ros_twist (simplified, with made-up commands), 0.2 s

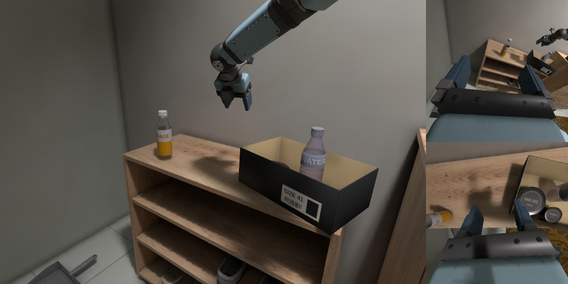R 487 -723 261, 36 -46 -81, -78 -62 0, 60. L 560 65 345, 54 -84 -7, -82 -54 19, 94. Camera -219 -356 408, 88 -35 -34, -37 -93 1

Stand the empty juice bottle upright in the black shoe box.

right_twist: {linear: {x: 0.165, y: 0.169, z: -0.006}, angular: {x: -0.01, y: 0.03, z: 0.27}}
right_gripper: {position: 0.060}
left_twist: {linear: {x: 0.000, y: 0.000, z: 0.000}, angular: {x: 0.00, y: 0.00, z: 0.00}}
left_gripper: {position: 0.094}
